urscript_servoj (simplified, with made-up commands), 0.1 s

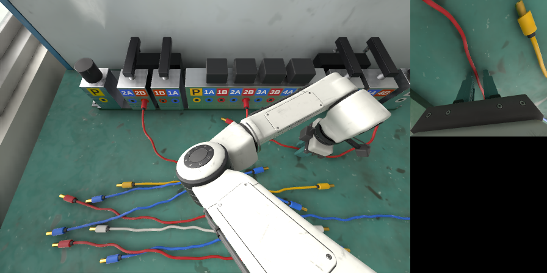R joints -47 54 97 109 -54 -96 -131, 678 -120 12, 0 0 -100, -92 38 0, 23. Torso joints 588. Base. Head 0 67. Camera 500 195 543, 39 0 -92, 0 -100 0
servoj([-0.8145, 0.9374, 1.6941, 1.9103, -0.9368, -1.6726, -2.2827])
rq_move(193)
set_torso([0.588])
set_base([0.000, 0.000, 0.0000])
set_head([-0.0011, 1.1707])

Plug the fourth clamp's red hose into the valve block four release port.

servoj([-0.8146, 0.9371, 1.6943, 1.9092, -0.9372, -1.6722, -2.2820])
rq_move(231)
set_base([0.000, 0.000, 0.0003])
